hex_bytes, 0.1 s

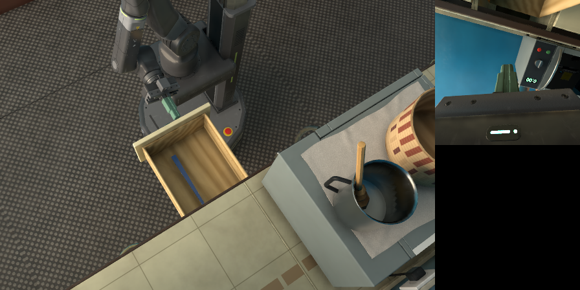R -71 1119 510, 52 8 -85, 80 32 51, 0. Camera 1385, 5 94 35, 100 -5 0

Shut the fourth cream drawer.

8EF82573B7E9893861FEE
